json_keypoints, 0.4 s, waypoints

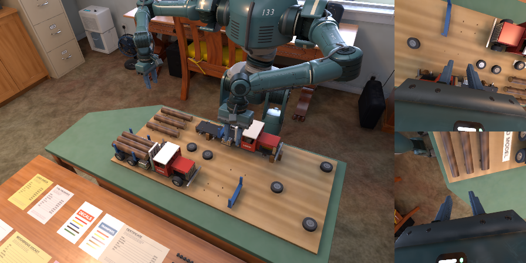R 354 -372 188, 0 0 -100, 100 0 0, 40. L 515 99 177, 21 0 -98, 1 -100 0, 32. Base. Camera 1116 342 845, -61 -39 -69, -49 87 -6
{"right": {"points": [354.2, -372.4, 307.7, 324.0, -372.5, 187.8, 383.6, -372.2, 187.6]}, "left": {"points": [489.8, 99.8, 294.6, 515.0, 73.4, 177.3, 514.7, 125.6, 177.1]}, "base": [0.0, 0.0, 0.000]}

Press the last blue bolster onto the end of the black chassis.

{"right": {"points": [354.6, -372.1, 307.5, 324.4, -372.2, 187.6, 384.0, -372.0, 187.4]}, "left": {"points": [577.2, 157.5, 267.0, 603.0, 131.4, 149.8, 602.7, 183.6, 149.8]}}
